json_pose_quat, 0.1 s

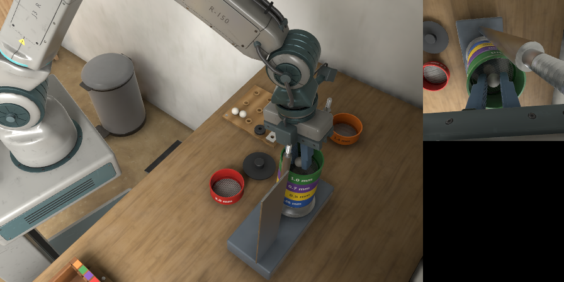R 423 -436 200, 4 -19 -98, 22 -96 19, 18. Base. Camera 58 -698 822, 33 51 -79, 80 -60 -5
{"arm": {"position": [0.423, -0.436, 0.200], "rotation": [0.097, 0.989, 0.111, 0.007], "gripper": 0.018}, "base": [0.000, 0.000, 0.000]}

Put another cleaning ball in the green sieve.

{"arm": {"position": [0.423, -0.438, 0.192], "gripper": 0.014}}
